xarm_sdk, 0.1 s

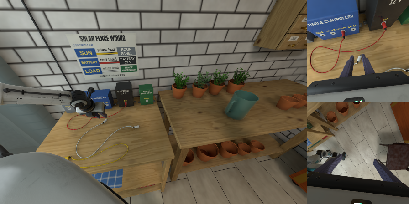R 340 -489 1122, 0 0 -100, 0 -100 0, 128. L 392 577 862, 37 28 -89, 60 -80 1, 31. Base. Head 30 38. Camera 145 43 1353, 69 39 -61, 50 -87 0
right.set_servo_cartesian([339.8, -488.9, 1122.0, 180.0, 0.0, 0.0])
right.set_gripper_position(850)
left.set_servo_cartesian([392.0, 577.5, 861.8, 179.6, -27.6, 37.3])
left.set_gripper_position(209)
base.move(0.0, 0.0, 0.0)
head.move(29.8, 37.7)

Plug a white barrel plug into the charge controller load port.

left.set_servo_cartesian([391.6, 577.8, 856.8, 179.7, -27.5, 30.9])
head.move(29.7, 37.7)
